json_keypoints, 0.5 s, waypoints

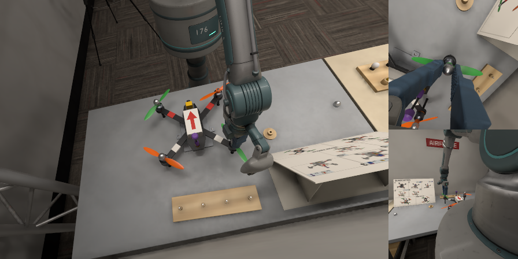R 675 -164 120, 0 -1 -100, 100 -8 0, 22. Base. Camera 847 -328 684, -45 10 -89, 45 89 -12
{"arm": {"points": [674.9, -163.0, 240.2, 653.9, -162.4, 120.2, 695.4, -165.7, 120.2]}, "base": [0.0, 0.0, 0.000]}

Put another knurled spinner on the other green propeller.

{"arm": {"points": [666.9, -172.2, 238.8, 663.0, -163.4, 118.8, 669.9, -182.8, 118.9]}, "base": [-0.1, 0.4, 0.000]}
